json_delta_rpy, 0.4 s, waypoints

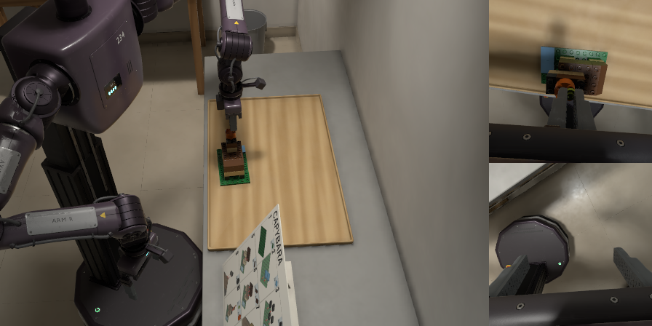R 306 -298 128, 0 0 -100, 0 -100 0, 110. L 328 234 183, 1 0 -100, 47 -88 0, 8. Base. Camera 824 -846 1286, -27 63 -73, 93 37 -3

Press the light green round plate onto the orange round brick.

{"right": {"position": {"x": 0.0, "y": -0.1, "z": 0.1}}, "left": {"position": {"x": -0.3, "y": 0.3, "z": -7.7}, "rotation": {"roll": 0.0, "pitch": 0.2, "yaw": 0.0}, "grip": 0.00}, "base": {"forward": 0.1, "left": -0.1, "turn_left": 0.0}}
